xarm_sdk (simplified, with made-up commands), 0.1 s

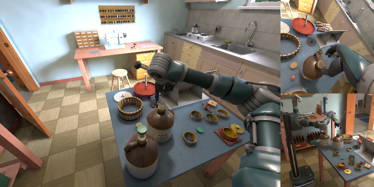R 536 -303 315, 2 4 -100, 59 -80 -2, 51, tips 15 13 124, 24 80 125, 7 79 125, -10 41 62, -22 40 56. Base. Camera 133 -37 677, 75 -29 -60, -37 -93 0
arm.set_servo_cartesian([535.7, -303.2, 315.3, -178.9, -2.1, 36.5])
arm.set_gripper_position(452)
arm.move_thumb(15.0, 13.4, 124.2)
arm.move_index(23.8, 79.9, 125.0)
arm.move_middle(6.7, 79.1, 125.1)
arm.move_ring(-10.3, 40.7, 62.0)
arm.move_little(-21.8, 39.8, 55.7)
base.move(0.0, 0.0, 0.0)

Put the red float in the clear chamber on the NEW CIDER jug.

arm.set_servo_cartesian([546.4, -267.1, 337.4, -178.3, -1.0, 28.4])
arm.set_gripper_position(438)
arm.move_thumb(15.1, 14.4, 124.0)
arm.move_index(23.5, 79.1, 124.8)
arm.move_middle(5.9, 78.9, 124.5)
arm.move_ring(-10.3, 40.7, 64.0)
arm.move_little(-20.8, 38.8, 58.7)
base.move(0.1, 0.0, 0.0)
